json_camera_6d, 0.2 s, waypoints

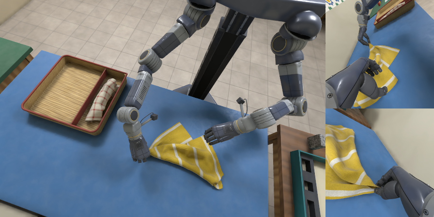R -85 223 747, -3 55 83, 41 77 -49, 0, tips 16 37 125, 21 51 126, 5 46 125, -13 47 122, -27 49 109. L 247 129 769, -9 45 89, 98 -11 16, 46, tips 15 -16 124, 21 -77 125, 4 -77 125, -13 -78 121, -28 -80 109. Base. Camera 817, 9 -44 -89
{"right": {"position": [-0.085, 0.223, 0.747], "rotation": [0.913, -0.323, 0.247, 0.406, 0.768, -0.495], "gripper": 0.000, "thumb": [0.016, 0.037, 0.125], "index": [0.021, 0.051, 0.126], "middle": [0.005, 0.046, 0.125], "ring": [-0.013, 0.047, 0.122], "little": [-0.027, 0.049, 0.109]}, "left": {"position": [0.247, 0.129, 0.769], "rotation": [-0.171, -0.888, 0.427, 0.981, -0.113, 0.158], "gripper": 0.046, "thumb": [0.015, -0.016, 0.124], "index": [0.021, -0.077, 0.125], "middle": [0.004, -0.077, 0.125], "ring": [-0.013, -0.078, 0.121], "little": [-0.028, -0.080, 0.109]}, "base": [0.000, 0.000, 0.000]}

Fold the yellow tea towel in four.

{"right": {"position": [-0.085, 0.223, 0.747], "rotation": [0.913, -0.323, 0.247, 0.406, 0.768, -0.495], "gripper": 0.000, "thumb": [0.017, 0.056, 0.119], "index": [0.020, 0.040, 0.122], "middle": [0.004, 0.043, 0.123], "ring": [-0.013, 0.047, 0.122], "little": [-0.027, 0.049, 0.109]}, "left": {"position": [0.238, 0.133, 0.773], "rotation": [-0.213, -0.886, 0.413, 0.972, -0.147, 0.184], "gripper": 0.045, "thumb": [0.015, -0.017, 0.124], "index": [0.021, -0.077, 0.125], "middle": [0.004, -0.077, 0.125], "ring": [-0.013, -0.078, 0.121], "little": [-0.028, -0.080, 0.109]}, "base": [0.000, 0.000, 0.000]}
